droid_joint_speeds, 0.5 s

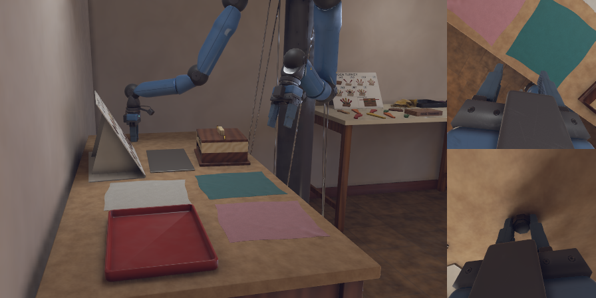R joints 58 21 61 0 -82 -6, 334 -614 15, 0 0 -100, -78 -63 0, 31. L joints 6 -11 131 0 -94 -20, 439 250 209, 44 4 -90, -22 -96 -15, 64. Torso joints 802. Base. Camera 1623 965 460, -76 -61 -24, -63 78 1

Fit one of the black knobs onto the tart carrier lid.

[0.00, -0.02, 0.09, 0.00, -0.07, 0.00, 1.00, 0.00, 0.00, 0.00, 0.00, 0.00, 0.00, 0.32, 0.000, 0.000, 0.000, 0.000]
